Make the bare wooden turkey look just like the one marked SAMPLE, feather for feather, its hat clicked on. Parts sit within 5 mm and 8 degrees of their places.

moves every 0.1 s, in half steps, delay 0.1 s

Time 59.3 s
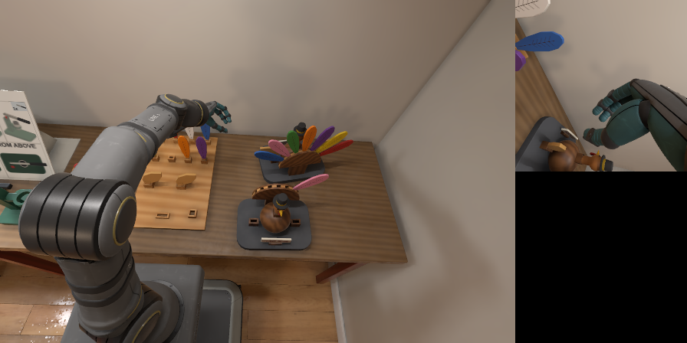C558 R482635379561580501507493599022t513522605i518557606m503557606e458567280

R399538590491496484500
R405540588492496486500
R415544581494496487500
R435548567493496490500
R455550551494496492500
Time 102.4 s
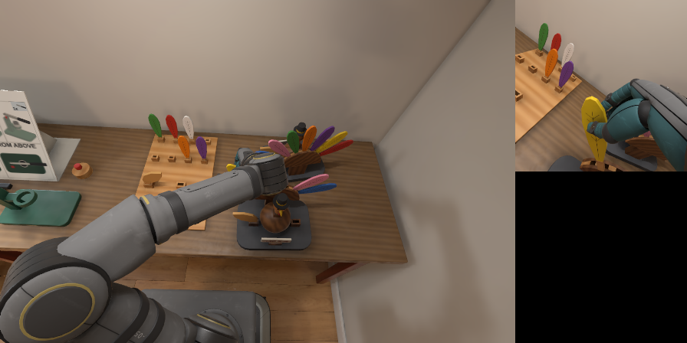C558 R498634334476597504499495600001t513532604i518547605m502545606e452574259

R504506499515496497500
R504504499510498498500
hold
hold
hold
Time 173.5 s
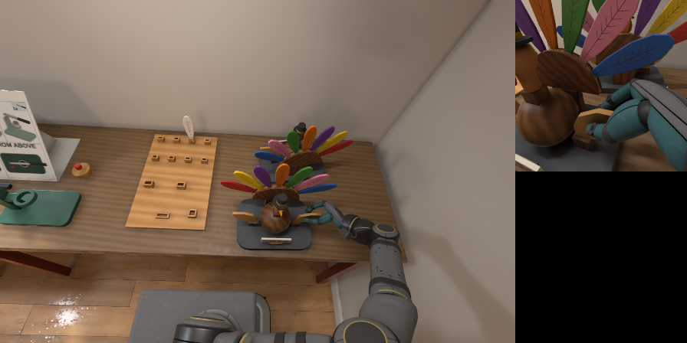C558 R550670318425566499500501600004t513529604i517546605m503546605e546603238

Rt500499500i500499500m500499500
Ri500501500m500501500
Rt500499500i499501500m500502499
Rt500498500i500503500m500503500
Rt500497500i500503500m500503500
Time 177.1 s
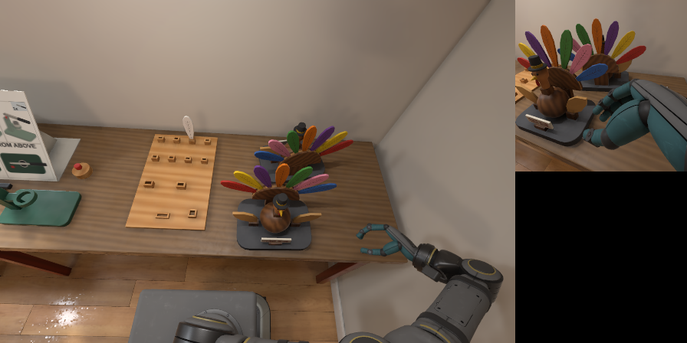C558 R578648293425566499500501600023t513521605i518557605m503557605e547604233

done
